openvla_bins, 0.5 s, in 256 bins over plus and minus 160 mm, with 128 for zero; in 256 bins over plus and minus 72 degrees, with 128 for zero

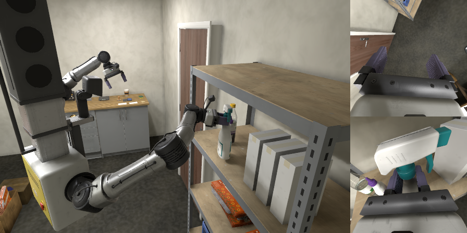R 247 16 1074, 98 18 -2, -8 37 -92, 32. L -363 -209 1402, 41 88 24, -80 47 -38, 94. Base. Camera 631, -1 -93 -37

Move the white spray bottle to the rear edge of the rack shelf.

95 126 134 128 128 128 0 128 128 128 128 128 128 255 128 128 128
